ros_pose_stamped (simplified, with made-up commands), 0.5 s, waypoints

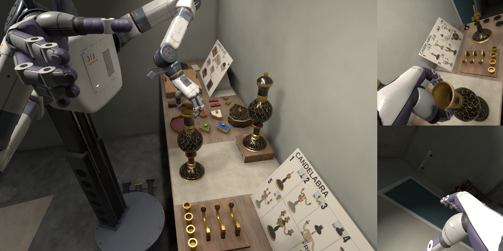R 492 -452 802, 100 -1 2, -1 -100 0, 96, tips 15 -12 123, 21 106 124, 4 106 125, -13 107 122, -28 104 102. L 426 55 358, -1 1 -100, -95 33 1, 60, tips 16 -10 125, 24 -86 126, 6 -86 125, -10 -41 62, -21 -40 56. Base. Camera 665 -672 884, -25 75 -62, 96 28 -5
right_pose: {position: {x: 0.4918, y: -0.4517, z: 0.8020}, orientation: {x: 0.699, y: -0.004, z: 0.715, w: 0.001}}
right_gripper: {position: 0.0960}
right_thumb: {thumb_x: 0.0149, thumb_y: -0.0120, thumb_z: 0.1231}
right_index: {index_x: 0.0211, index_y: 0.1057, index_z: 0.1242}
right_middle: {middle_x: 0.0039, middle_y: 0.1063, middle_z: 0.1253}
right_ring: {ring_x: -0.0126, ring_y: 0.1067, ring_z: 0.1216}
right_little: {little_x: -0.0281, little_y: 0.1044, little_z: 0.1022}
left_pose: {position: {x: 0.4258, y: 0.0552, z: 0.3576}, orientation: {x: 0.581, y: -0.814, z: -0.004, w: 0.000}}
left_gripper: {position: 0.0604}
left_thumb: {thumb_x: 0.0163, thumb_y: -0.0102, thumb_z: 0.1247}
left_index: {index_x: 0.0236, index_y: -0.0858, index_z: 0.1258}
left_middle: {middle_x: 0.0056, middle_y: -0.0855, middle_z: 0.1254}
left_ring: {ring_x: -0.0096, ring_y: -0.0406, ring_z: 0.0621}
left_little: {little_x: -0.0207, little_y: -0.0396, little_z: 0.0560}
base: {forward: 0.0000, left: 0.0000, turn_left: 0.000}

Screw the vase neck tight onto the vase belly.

right_pose: {position: {x: 0.4921, y: -0.4518, z: 0.8019}, orientation: {x: 0.699, y: -0.005, z: 0.715, w: 0.001}}
left_pose: {position: {x: 0.4259, y: 0.0560, z: 0.3574}, orientation: {x: 0.301, y: -0.954, z: -0.001, w: -0.001}}
left_gripper: {position: 0.0453}
left_thumb: {thumb_x: 0.0158, thumb_y: -0.0245, thumb_z: 0.1237}
left_index: {index_x: 0.0235, index_y: -0.0797, index_z: 0.1258}
left_middle: {middle_x: 0.0066, middle_y: -0.0765, middle_z: 0.1244}
left_ring: {ring_x: -0.0095, ring_y: -0.0415, ring_z: 0.0567}
left_little: {little_x: -0.0209, little_y: -0.0407, little_z: 0.0520}
